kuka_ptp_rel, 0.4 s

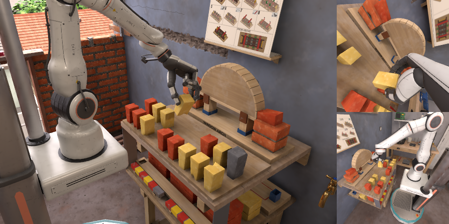R joints -15 -2 128 -65 52 29, 513 -15 218, -18 -49 -85, 98 -9 -15, 50, tips 21 31 176, 34 102 178, 9 102 178, -14 60 80, -31 59 73. Torso joints 538. Base. Camera -155 -823 709, 52 72 -46, 81 -58 -1

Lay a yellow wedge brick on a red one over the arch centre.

PTP_REL {A1 14.50, A2 4.49, A3 -12.06, A4 19.62, A5 -6.08, A6 -21.42}
GRIP(34.6)
SET_thumb({thumb_x -1.0, thumb_y -4.7, thumb_z 2.1})
SET_index({index_x 0.2, index_y 2.7, index_z 0.6})
SET_middle({middle_x 0.8, middle_y 1.7, middle_z 0.5})
SET_ring({ring_x 0.2, ring_y 1.3, ring_z -0.9})
